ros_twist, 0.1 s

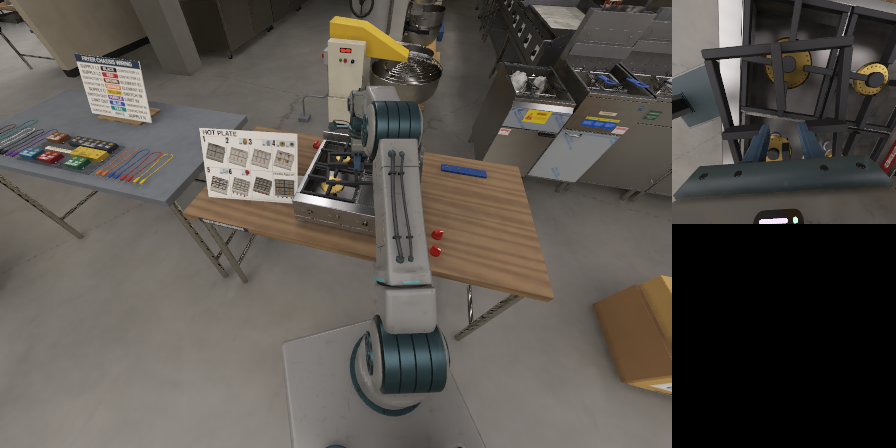R 707 -123 256, 0 0 -100, 97 -26 0, 39. Base. Head -14 52. Camera -3 132 848, 60 -15 -78, -24 -97 0

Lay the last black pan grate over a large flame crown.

twist: {linear: {x: -0.005, y: -0.009, z: -0.001}, angular: {x: 0.00, y: 0.00, z: 0.00}}
gripper: {position: 0.053}
cmd_vel: {linear: {x: -0.148, y: -0.001}, angular: {z: 0.23}}
head: {pan: 0.00, tilt: 0.00}
